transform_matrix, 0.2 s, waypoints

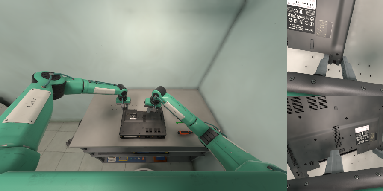R 565 -37 138, 0 29 -96, 0 96 29, 0. L 637 161 79, -3 0 -100, 0 100 0, 30. Base. Head 0 46. Camera 138 0 759, 69 0 -72, 0 -100 0
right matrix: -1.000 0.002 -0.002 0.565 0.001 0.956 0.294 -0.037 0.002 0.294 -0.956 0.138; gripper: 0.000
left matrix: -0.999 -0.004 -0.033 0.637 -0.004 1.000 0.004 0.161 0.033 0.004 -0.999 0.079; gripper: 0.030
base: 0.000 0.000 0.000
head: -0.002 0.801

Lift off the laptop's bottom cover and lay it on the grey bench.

right matrix: -1.000 0.001 -0.003 0.565 0.001 0.955 0.298 -0.037 0.003 0.298 -0.955 0.137
left matrix: -0.999 -0.004 -0.036 0.636 -0.004 1.000 -0.005 0.188 0.036 -0.004 -0.999 0.079; gripper: 0.020
head: 0.009 0.800
